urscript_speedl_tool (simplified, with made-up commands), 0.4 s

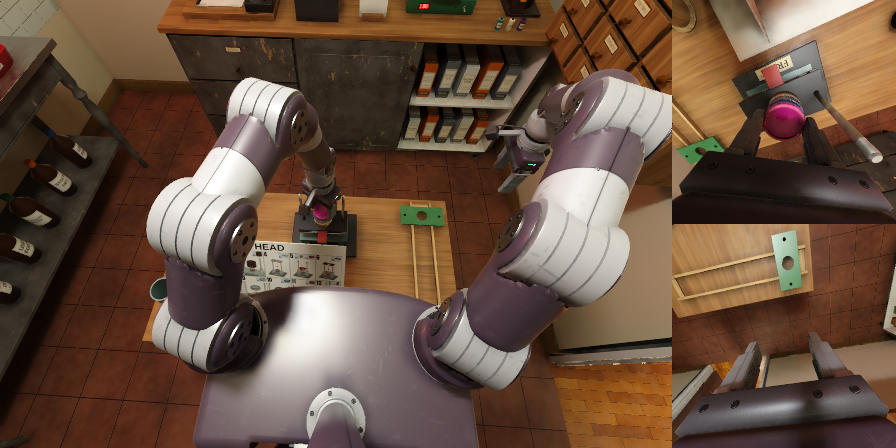R 429 621 454, 0 100 0, 6 0 100, 67. L -40 748 430, 0 100 0, -81 0 58, 55. Base. Head 3 63. Camera 934, 0 89 45, 100 0 0

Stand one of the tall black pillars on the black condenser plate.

right: speedl(in_tool([0.000, 0.000, 0.000, 0.00, 0.00, 0.00]), a=5)
right: rq_move(74)
left: speedl(in_tool([0.000, 0.000, -0.001, 0.00, 0.00, 0.00]), a=5)
left: rq_move(74)
set_base([0.000, 0.000, 0.000])
set_head([0.00, 0.00])
